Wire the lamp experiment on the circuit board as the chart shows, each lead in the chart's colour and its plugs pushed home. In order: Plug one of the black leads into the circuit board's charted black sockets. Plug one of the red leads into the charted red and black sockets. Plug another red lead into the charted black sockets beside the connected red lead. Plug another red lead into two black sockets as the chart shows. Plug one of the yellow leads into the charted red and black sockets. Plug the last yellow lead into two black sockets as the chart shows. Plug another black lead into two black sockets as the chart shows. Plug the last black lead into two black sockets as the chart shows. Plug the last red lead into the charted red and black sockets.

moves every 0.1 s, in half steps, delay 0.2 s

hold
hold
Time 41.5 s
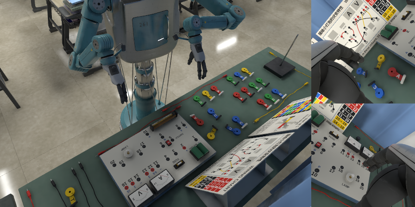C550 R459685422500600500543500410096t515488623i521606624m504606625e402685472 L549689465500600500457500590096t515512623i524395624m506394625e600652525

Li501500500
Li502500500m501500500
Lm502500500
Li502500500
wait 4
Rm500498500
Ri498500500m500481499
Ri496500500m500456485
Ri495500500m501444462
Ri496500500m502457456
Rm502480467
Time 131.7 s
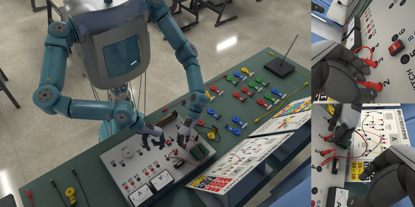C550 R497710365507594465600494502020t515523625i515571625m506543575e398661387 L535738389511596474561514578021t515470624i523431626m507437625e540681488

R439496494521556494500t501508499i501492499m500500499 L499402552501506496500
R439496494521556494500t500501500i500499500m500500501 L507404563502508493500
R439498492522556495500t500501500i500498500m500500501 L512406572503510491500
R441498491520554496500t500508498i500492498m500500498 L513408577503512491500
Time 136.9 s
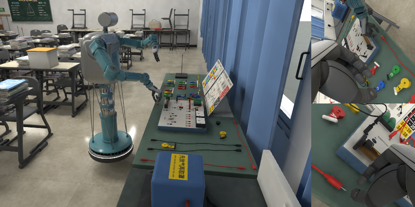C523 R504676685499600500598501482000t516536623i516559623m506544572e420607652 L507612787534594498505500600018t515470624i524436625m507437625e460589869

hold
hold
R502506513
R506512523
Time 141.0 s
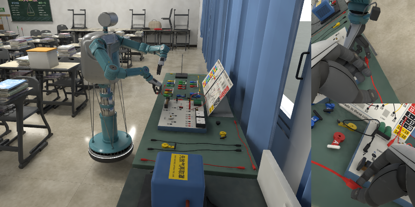C523 R504661698502597523596505471001t514536625i516559625m506544567e421605651 L508631739482598504507497600025t515473624i524433625m507433625e473589812

R491496550554528497500e476522503
R491496550554526497500e471530507
R491496550553526499500
R493496551553526499500
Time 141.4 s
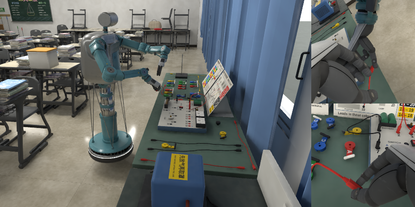C523 R503659710512581558588518457001t514536625i516559625m506544567e416610651 L508632737480598504507497600025t515473624i524433625m507433625e472588808

R492496553554528497500
R490498552554528497500
R491498550548524499500
R492498544544522499500
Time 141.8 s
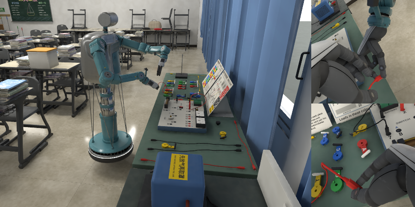C523 R502657722526552581579537451001t514536625i516559625m506544567e408619655 L508632736481598504507497600025t515473624i524433625m507433625e472588808

R496498532532516499500
R496500520519510499500
R499500511510506498500
R498500504503502499500
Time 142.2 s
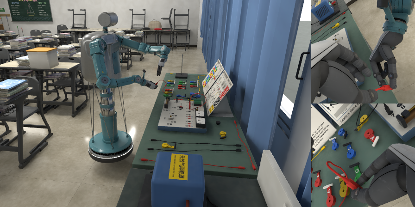C523 R501656731540525588572552453001t514536625i516559625m506544567e401629664 L508632737480598504507497600025t515473624i524433625m507433625e472588808

R500500500
hold
hold
hold
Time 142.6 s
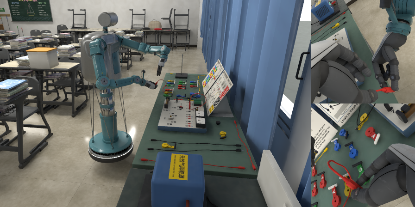C523 R501655733543521588571553453001t514536625i516559625m506544567e399631667 L508632737481598504507497600025t515473624i524433625m507433625e472588808

hold
hold
hold
hold
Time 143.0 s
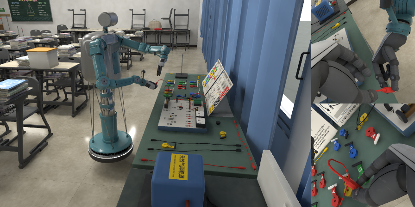C523 R501655733542521588571553453001t514536625i516559625m506544567e399631667 L508632737481598504507497600025t515473624i524433625m507433625e472588808

hold
L499512497
L497526494
L491544491501500498500e494516499
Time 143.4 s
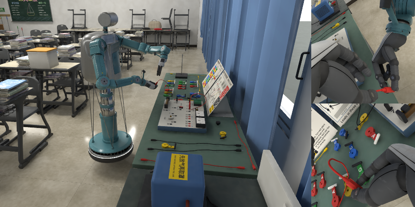C523 R501655733542521588571553453001t514536625i516559625m506544567e399631667 L508632737481598504507497600025t515473624i524433625m507433625e472588808

L490558490499500497500e495516502
L490562493e495516502
L491556495e494514499
L495540497e494508499
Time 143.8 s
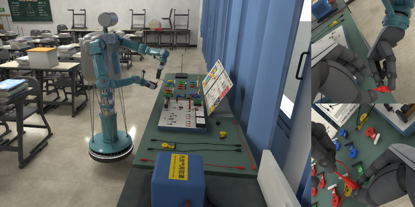C523 R501655733542521588571553453001t514536625i516559625m506544567e399631667 L507641735481598504507497600025t515473624i524433625m507433625e471591807

L498522499e496502500
hold
L500502500501500498500
hold
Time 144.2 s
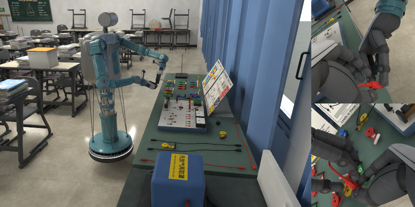C523 R501655733542521588571553453001t514536625i516559625m506544567e399631667 L505650734481598504507498600025t515473624i524433625m507433625e470593807

hold
L498502504t500497500i500503500m500502500
L495504504t500495500i500505500m500504500
Rt502506498i501494498m500500499 L495506502i500505500
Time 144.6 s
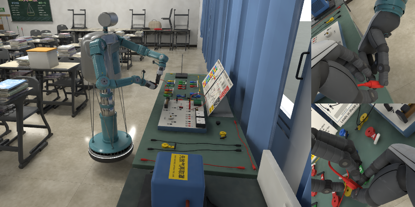C523 R501655733542521588571553453001t514536625i516559625m506544567e399631667 L505650734482598504507497600025t515473624i524433625m507433625e470593807

L496504500t500496500i500505500m500504500
Lt500496500i500505500m500504500
Li500505500m500504500
Lt500496500i500506499m500504500
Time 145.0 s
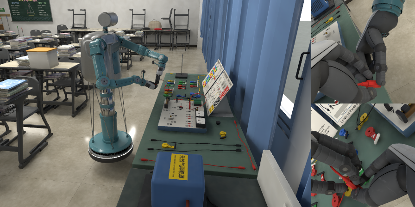C523 R501655733542521588571553453001t515535625i516558625m506544567e399631667 L504651734482598504507497600015t515468624i524439626m507437625e470594808

Lt500496500i500506499m500504500
Lt500501500i500501500m500504501
Rt500506499 Lm500504500
Lt500496499i499502499m500500499
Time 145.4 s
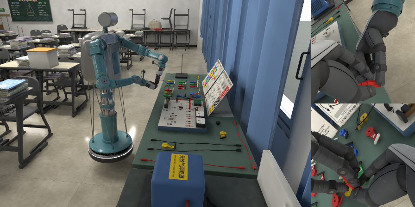C523 R501655733542521588571553453001t515535625i516558625m506544566e399631667 L504651735482598504507497600008t515466625i524443626m507442625e470594808

Lt500491498i499504499m499501499
Lt501489498i499504499m499501499
Lt501491498
Lt501493498i499505498m500503498
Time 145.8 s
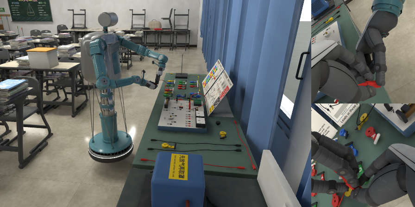C523 R501655733542521588571553453001t515535625i516558625m506544566e399631667 L504651735482598504507497600007t515465624i524444626m507443625e470594808

Lm500504498
hold
hold
hold
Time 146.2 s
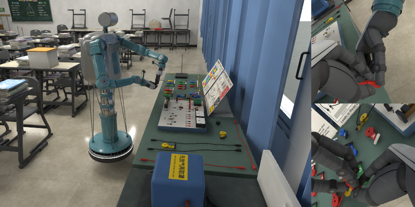C523 R501655733542521588571553453001t515535625i516559625m506544566e399631667 L504651735482598504507497600006t515464624i524444626m506443625e470594808

hold
Rt500505499i501495499
Rt500502500i500498500
Rt500499500i500501500
hold
Rt500498499i500502499
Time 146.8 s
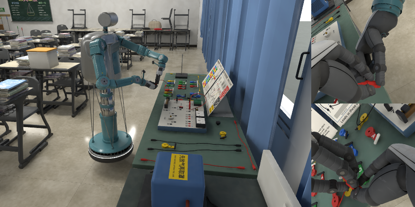C523 R501655733542521588571553453001t515535625i516559626m506544566e399631667 L504651735482598504507497600006t515464624i524444625m506443625e470594808

Rt500497500i500502500
Rt500494500i499505500m500500501
Rt500490500i499510500m500500502
Ri499508500m500501504
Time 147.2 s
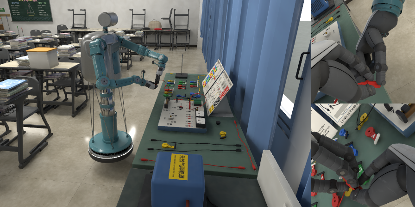C523 R501655733542521588571553453004t515533625i516561625m506544566e399631667 L504651735482598504507497600006t515464624i524444625m506443625e470594808

Rt500495499i499504500m500501504
hold
Rm500500502
Rm500500502
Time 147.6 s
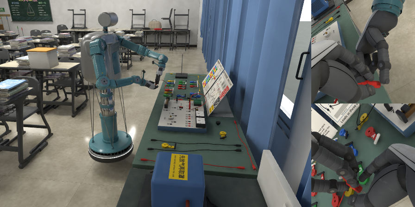C523 R501655733542521588571553453018t515524625i515570625m506544570e399631667 L504651735482598504507497600005t515464624i524444625m506443625e470594808

hold
R499500497m500500502
hold
R499500497
R496498491m500499501
R490494481
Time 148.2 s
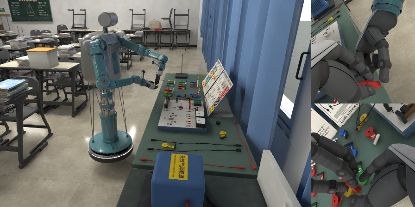C523 R501655732542521588571553453018t515524624i515569625m507544573e399631666 L504651735482598504507497600005t515464624i524444625m506443625e470594808

R486490467493494496500 L499486497498500495500
R482488457484486491500e499452438 L498468495497498485500
R483484455472476485500 L498438492495498470500
R487484457463466480500 L497410485495498459500
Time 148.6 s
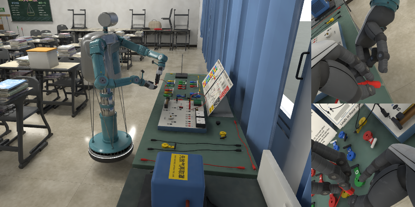C523 R498654727540523589573550454017t515524624i515569625m507543574e398628662 L504649734485599503506498600005t515464624i524444625m506443625e470594809

R490482460458462477500 L497396471495500459500t501492498
R490482459458462477500 L499398456495500463500t501491497i499506498
R490482460458462477500 L502402437495500470500i499505499
R489484462455462478500 L506408426499500477500t500493498m500503499e501438439
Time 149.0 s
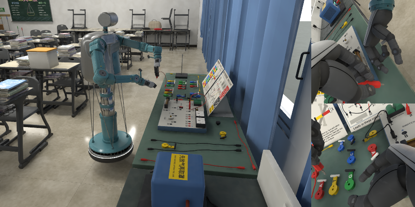C523 R495651718524543587589525463017t515524624i515569625m507543574e401613648 L505630729514599500505499600005t515464624i524444625m506443625e474587819

R490484468457462479500 L509416423499500481500e495428429
R493482476459462478500 L507422429500500484500e488422434
R496482498461466479500 L506440446498500487500t501491497i499505498m500504498e487442448
R498482524465468481500 L505462469498500490500t501490497e490468468
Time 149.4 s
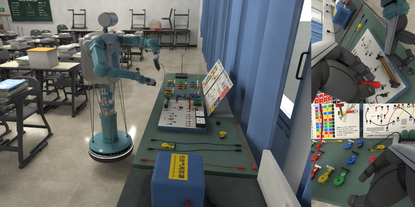C523 R492648709510567574599501486017t515524624i515569625m507543574e406596639 L507610714530595499505500600005t514464624i524445626m506443625e475574808

R505480546468470483500 L507476508t501491497e502484508
R509478555470474484500 L511480547500500496500t501493498i499504498m500503499
R509480559469476486500 L517478586498500495500
R508480561470474484500 L521470618499500493500
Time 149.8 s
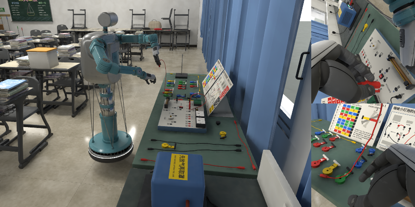C523 R492645715506583556598486511017t515524624i515569625m507543574e411590639 L509602711536593499505500600005t514464624i524445626m506443625e473565801

R508478561472474485500 L522466632499500493500t501491497m500504498
R507480558472474485500 L524466633499500493500t502490497i498505498e501488625
R505482557470474484500 L523466630501500494500m499505498
R507482558472476485500e556484535 L521462622501500494500i498506498
